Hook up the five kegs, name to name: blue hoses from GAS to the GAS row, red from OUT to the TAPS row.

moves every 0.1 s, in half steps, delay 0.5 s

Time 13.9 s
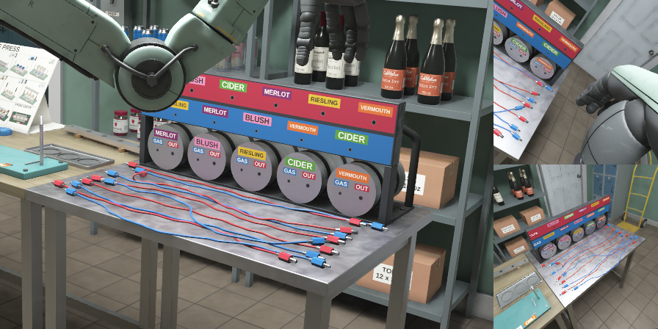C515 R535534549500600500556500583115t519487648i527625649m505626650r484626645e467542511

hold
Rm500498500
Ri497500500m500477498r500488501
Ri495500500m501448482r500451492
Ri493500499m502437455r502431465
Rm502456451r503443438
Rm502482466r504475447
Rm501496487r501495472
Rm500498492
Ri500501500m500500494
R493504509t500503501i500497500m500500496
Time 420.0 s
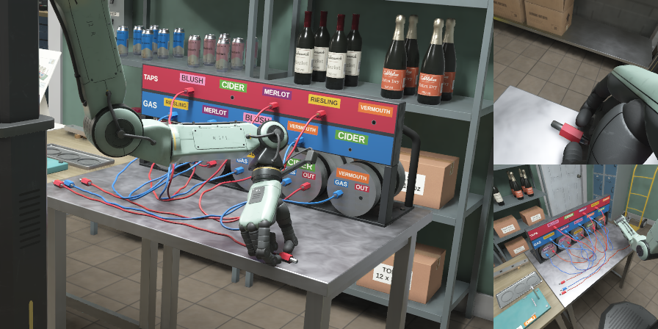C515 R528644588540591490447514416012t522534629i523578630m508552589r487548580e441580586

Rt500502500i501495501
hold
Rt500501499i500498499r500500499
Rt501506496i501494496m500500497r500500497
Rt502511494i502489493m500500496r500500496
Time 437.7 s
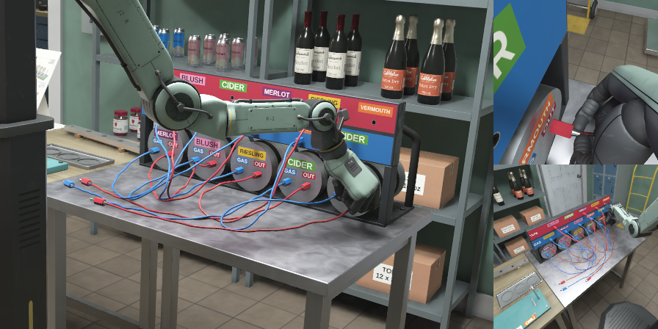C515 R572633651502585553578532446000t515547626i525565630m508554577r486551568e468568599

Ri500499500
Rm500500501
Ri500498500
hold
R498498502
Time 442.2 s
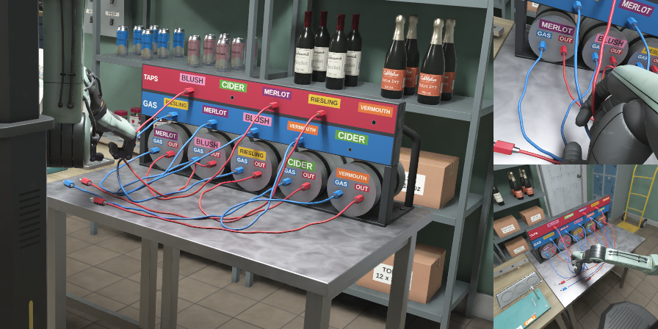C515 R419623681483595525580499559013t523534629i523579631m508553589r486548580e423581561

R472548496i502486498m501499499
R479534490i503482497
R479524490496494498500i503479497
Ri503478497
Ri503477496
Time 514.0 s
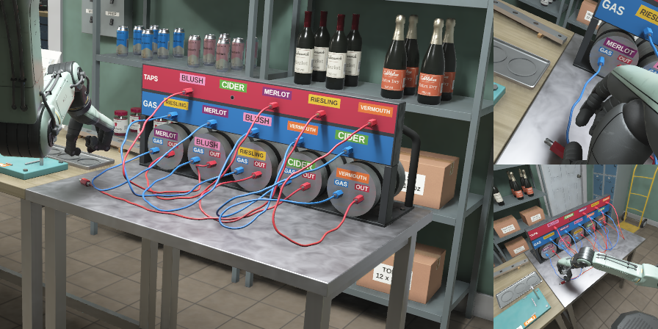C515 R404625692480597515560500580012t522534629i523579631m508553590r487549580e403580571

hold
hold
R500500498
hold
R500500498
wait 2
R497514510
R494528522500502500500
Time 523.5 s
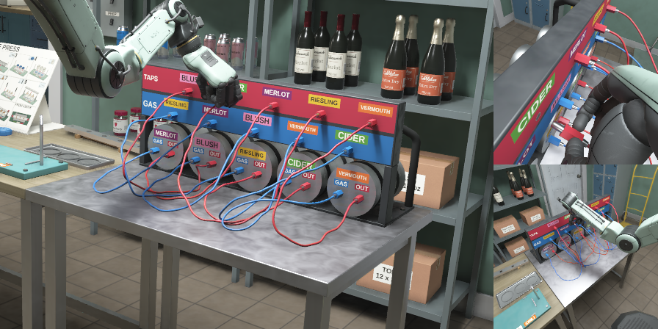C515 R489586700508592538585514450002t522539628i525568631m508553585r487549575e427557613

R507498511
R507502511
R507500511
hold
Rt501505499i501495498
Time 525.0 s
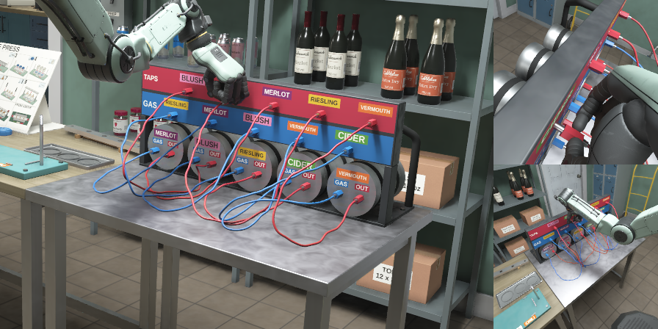C515 R493585704503594533587514452002t522540629i525568631m508553583r487549573e431550619

R502496504504506496500t502511495r500500498
R504494506506506498500t502512495i502488493m500500499
R505494508506504496500
R507494511506502496500t503513494i503487492m500501498r500501499
R509494515504502496500
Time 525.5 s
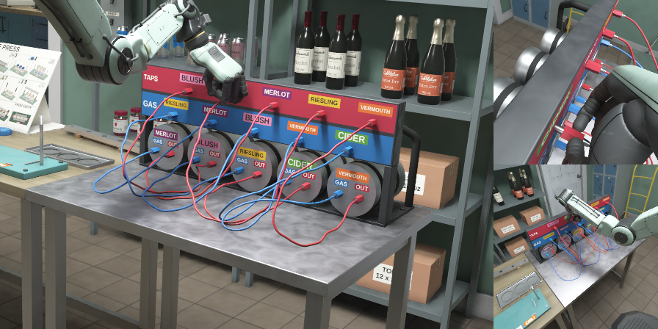C515 R493585704507593536585514449001t521540629i524568631m508553581r487550572e430551619

Rt504514493i503485491r500501499
hold
hold
Rt505515493i503484490m500500499r500500499
Rt504512495i503487493
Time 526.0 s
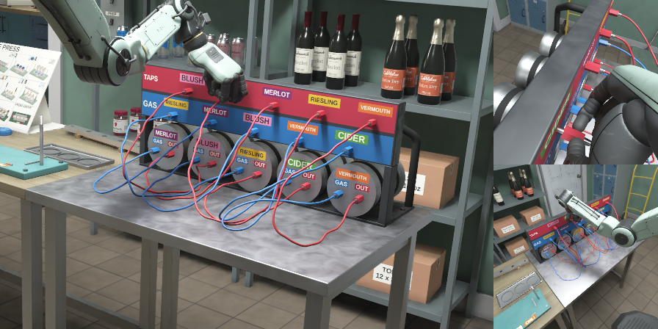C515 R493584705511591540583514446001t520540629i525569632m509553579r487550570e429552618

R502496504t501504498i499495497
R500500500t499500500i496500499m500500501r500500501
Rt500499500
R498502496502500500500t500499500i499501500
R491504489504500498500t500498500i500501500
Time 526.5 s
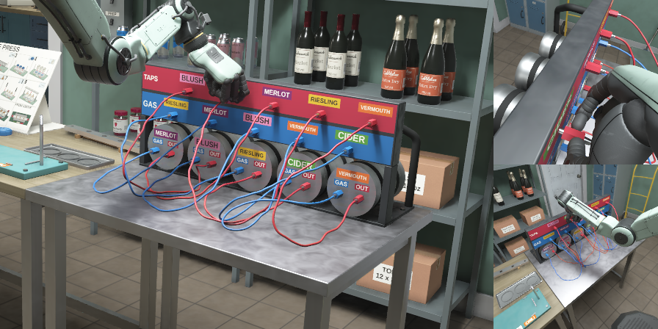C515 R494584706511591540583514445001t521541629i528569633m509554578r487551569e429551619

R485506483504500496500t500496500i499503500
R481506482504500496500t501492501i499509499m500499503r500499503
R481506482504502496500t502493500i499510498m500499506r500498506
R489502489504502498500t502498500i500505499m499500507r500498507
Rt501502500i500500499m499500507r500499506
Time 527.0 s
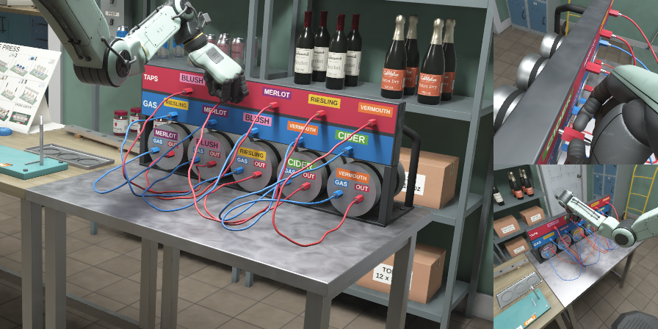C515 R493584705512590542583514446003t520539629i524570632m509554578r487551570e429552618

R502500500t501503500i500498500
Rm500500503r500500502
Rt501504499i501496500
Rt500503500i501495500
Rt500503500i501495500
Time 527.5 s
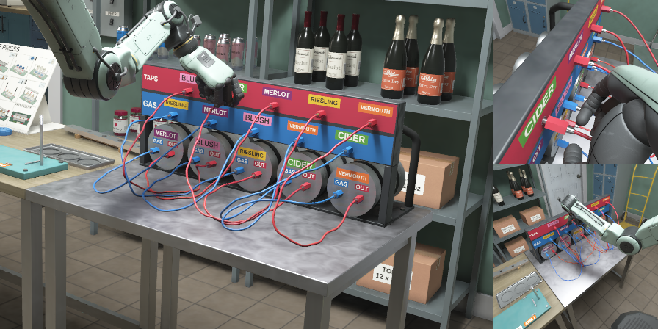C515 R489585701514588545583514446014t522533629i523580631m508553585r487549576e425558612

Rt500502500i500495500
Rt500502500i500495500
Rt500502500i500495500
Rt500502500i501495500
Rt500504500i501495500
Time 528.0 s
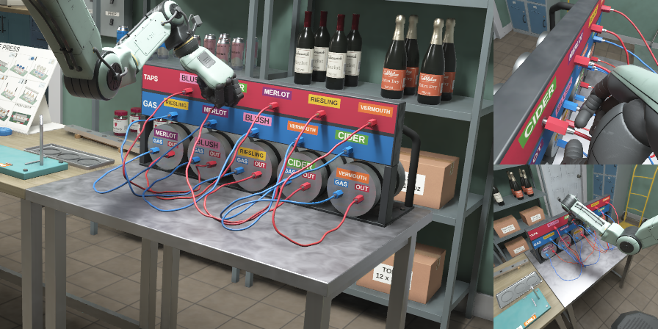C515 R490586701514588545583514446007t522537629i524575631m508553589r487549579e426558612

Rt500504500i500501500
Rt500504500
Rt500504500
Rt500504500
Rt500505500
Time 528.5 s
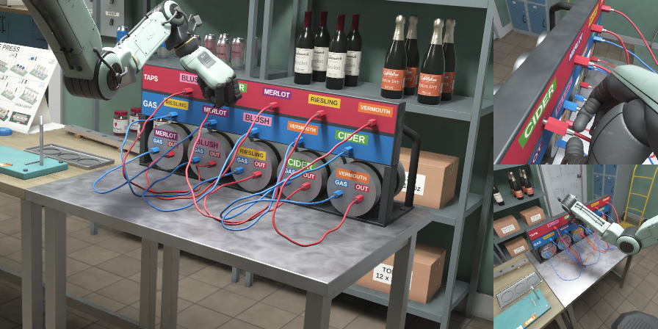C515 R490586701514588545583514446001t522540629i525568631m508553589r487549579e426558612

Rt500505500
R506498506t500501499
R509496513t501503497i501495497m500500499r500500499
R511496517t501504497i501494497m500500497r500500497
R511496519m500500496
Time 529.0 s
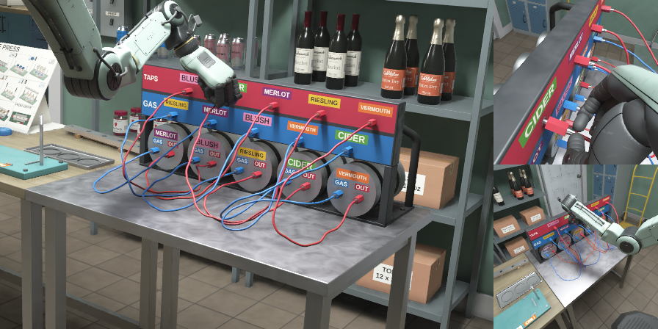C515 R490586702514588545583514446000t522546629i525569631m508553589r487549579e426558612

R512494525t502503499r500500497
R516494531t502503499
R519492538m500500499
R523490544t502504498i501493498m500500499
R524492546t502505498m500500498r500501499
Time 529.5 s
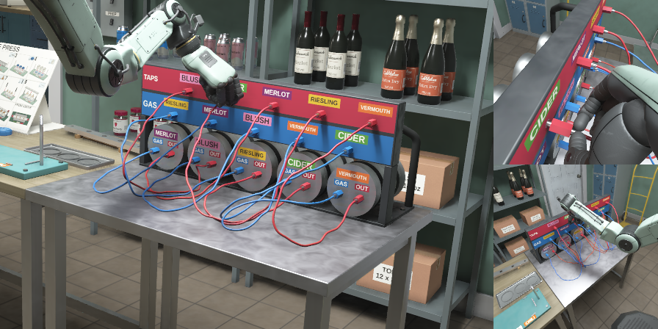C515 R491585703514588544582514445000t521548628i524570631m508553587r487549577e426557614

R528494548502496498500t502503499i501495499m500500499
R528494550
R528494548r500500501
R525494540t501499500i500497500m500500502r500499502
R509514515498500502500t501498500i500497501m500500503r500499504
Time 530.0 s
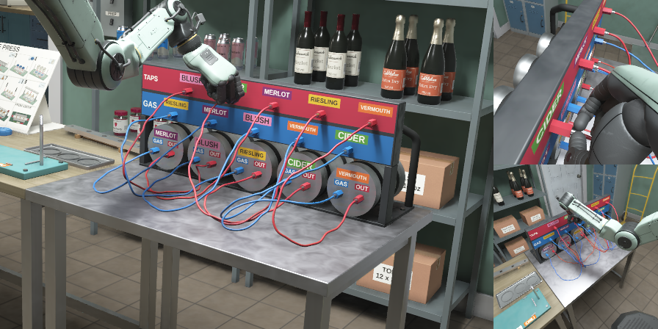C515 R491584704515589544582514444000t521548628i524570630m508553585r487549575e427554616

Rt501496501i500498501r500499504
Rm500500503
Rt501497501i500501503
Ri499501503m500500502r500500501
R509508517t501498501i499501503m500500502
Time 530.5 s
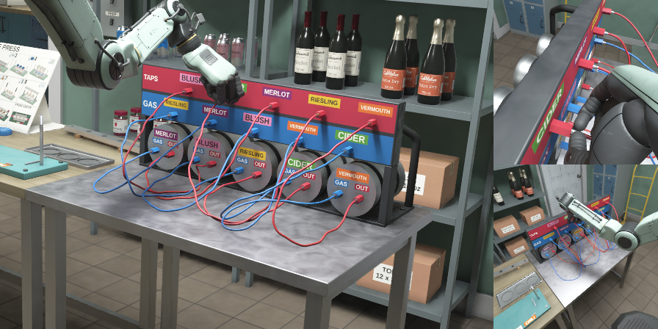C515 R491584704515588544582514444000t522548628i524570629m508553585r487549576e427554616

R507506515i499502504
R507506513t501499501
R505506510t500500501i499502504
Rt500501500i499503505
R503506508
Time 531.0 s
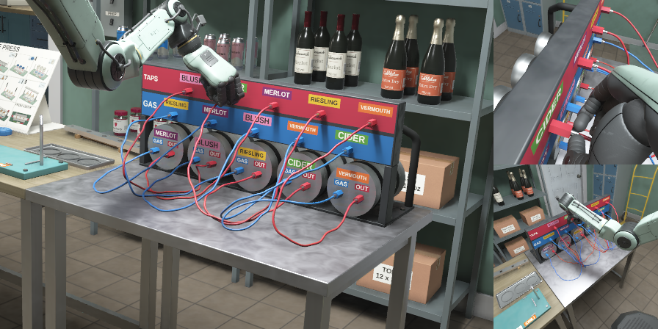C515 R491585704515589543581514443000t522544628i525568628m508553588r487548580e427554616

R502506506
Ri499503503
R502504504500496500500t500497499i499507502
R498496498502494498500t500493500i499510500
R498492496t500491500i499512499
Rt500494500i500504497
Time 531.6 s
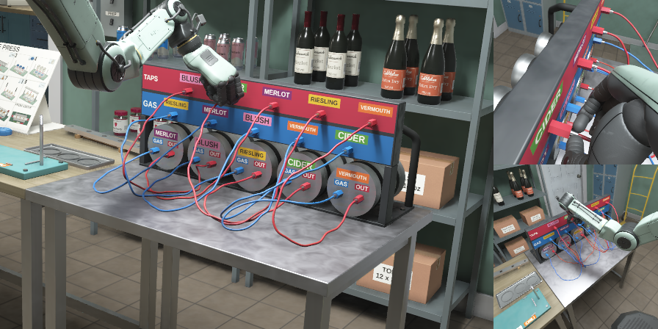C515 R491585703515589543581514443000t522543629i524568631m508552590r487548580e427555616

Ri500499498
R500502500i500497498
hold
R496490494
R495476488i500499500
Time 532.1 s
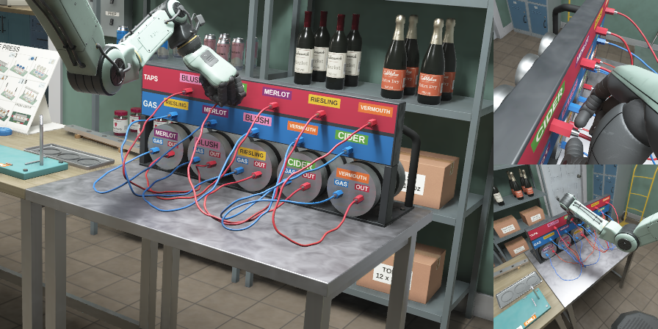C515 R491585704514589544583514446010t522537629i523580633m508553590r487548580e427556614

R485466487
R473462490
R455468508
R437480531
R430492547
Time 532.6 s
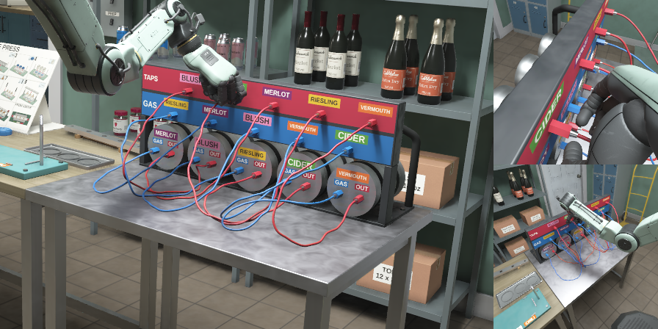C515 R491584703514589544583514446012t522534629i523579630m508553590r487548580e427556614

R434500551
R440506551
R446510550
R456514543
R467512534
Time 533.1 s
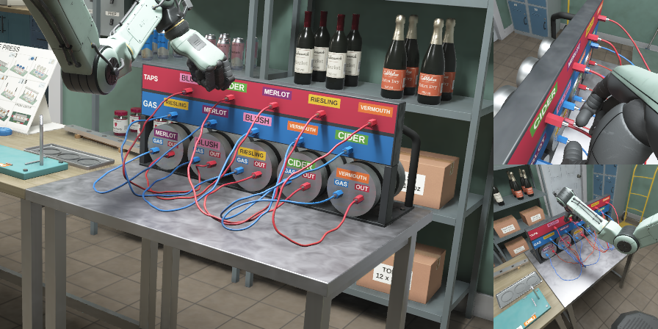C515 R481575704514588544583514446011t522535629i523578630m508553590r487548580e423555616

R480506519
R494502506
hold
hold
hold
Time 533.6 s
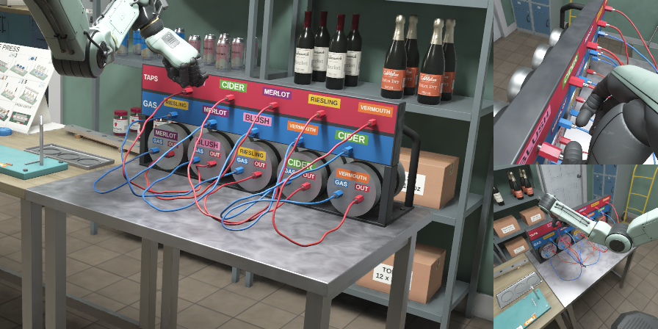C515 R465577718515589544583513446011t522535629i523578630m508553590r487548580e415549625

hold
hold
R498500498
hold
R500500500
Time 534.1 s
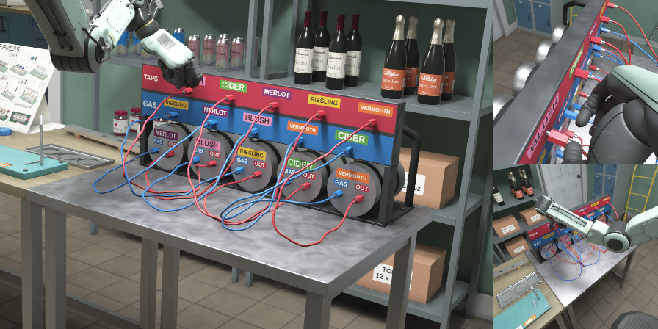C515 R463578720514589544583514446011t522535629i523578630m508553590r487548580e414547626

hold
hold
R500506500
R498516500
R498522498502500500500
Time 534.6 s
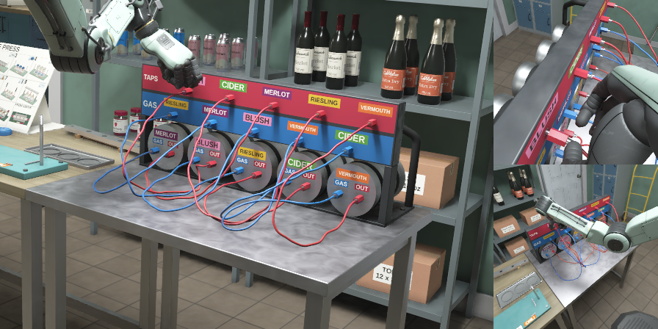C515 R462578720514589544583514446011t522535629i523578630m508553590r487548580e414547626

R498522498
R500522500
R500520500
R498514500
hold
hold
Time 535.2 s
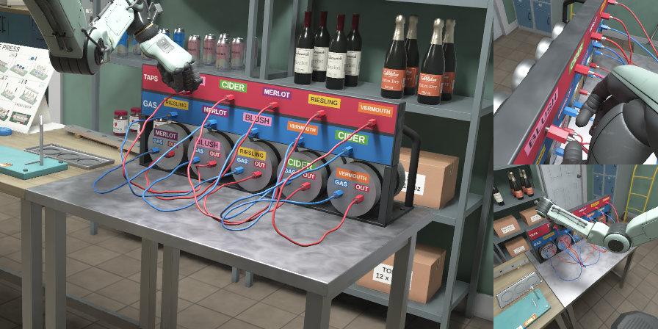C515 R462581720514588545583514446011t522535629i523578630m508553590r487548580e414548625

Rt500502500i500498500
Rt500504500i501495500
Rt500504500
Rt500503500i501495500
Ri500495500
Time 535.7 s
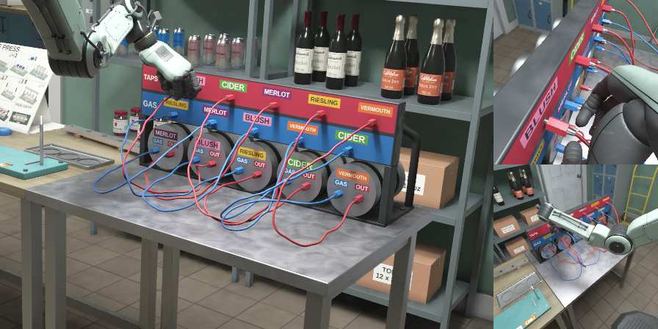C515 R462586720514588545583514446011t522535629i523578630m508553590r487548580e414549624

Rt500502500i500495500
Ri500495500
Rt500503500i501495500
Rt500504500i500499500
Rt500505500i500501500
Rt500504500
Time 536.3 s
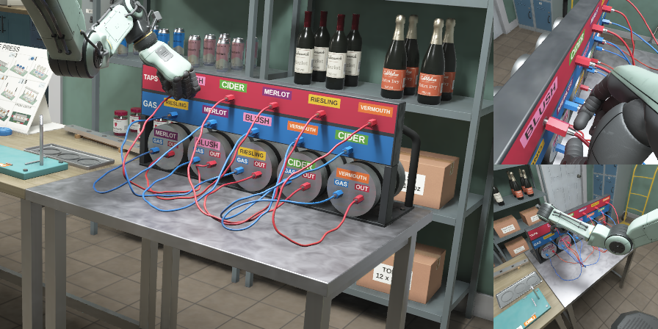C515 R462586720514588545583514446003t523539629i524571631m508553590r487548580e414549624

Rt500505500
Rt500505500
Rt500505499
Rt500501499i500498499
Rt501506496i501492496m500500498r500500498
